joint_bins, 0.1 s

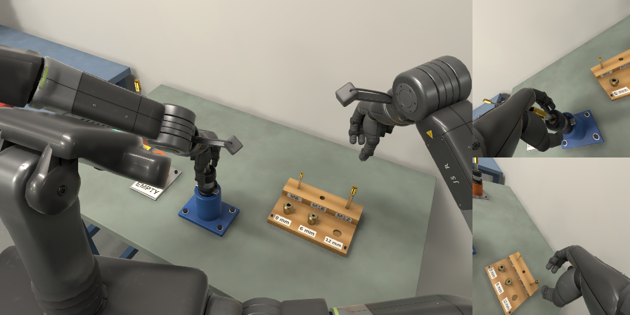R joints -26 102 76 108 -83 90 -155, 429 -387 274, 0 1 -100, 100 9 0, 32, tips 15 23 124, 24 70 125, 6 70 126, -10 40 66, -22 39 59. L joints 165 -5 -128 109 111 -41 89, 429 -77 160, 0 0 -100, -99 14 0, 46, tips 15 -16 124, 24 -78 125, 6 -77 125, -10 -41 66, -21 -39 59. Torso joints 180. Camera -98 -203 710, 72 8 -69, 13 -99 2

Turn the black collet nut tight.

128 128 128 128 128 128 128 85 128 128 128 128 128 128 128 128 128 128 128 128 128 128 128 117 121 138 112 134 90 158 99 128 128 128 128 128 128 128 128 128 128 128 128 128 128 128 127
